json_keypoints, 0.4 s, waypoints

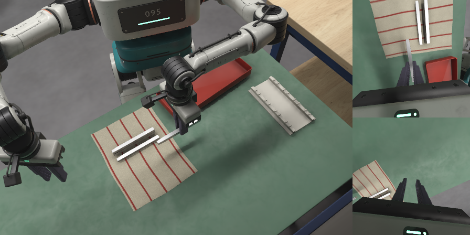R 542 -357 996, 0 0 -100, -31 -95 0, 32. L 462 3 942, -1 0 -100, -95 -31 1, 11. Camera 922 -88 1763, -52 9 -85, 24 97 -5
{"right": {"points": [541.8, -357.5, 1116.2, 549.8, -332.6, 996.3, 533.7, -382.0, 996.2]}, "left": {"points": [463.4, 2.2, 1062.1, 447.1, -2.2, 942.3, 476.9, 7.5, 942.0]}}

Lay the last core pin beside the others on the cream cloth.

{"right": {"points": [541.9, -357.9, 1116.0, 549.8, -332.9, 996.0, 533.7, -382.3, 995.9]}, "left": {"points": [454.6, -108.1, 1055.8, 444.2, -111.7, 935.9, 463.5, -105.4, 935.8]}}
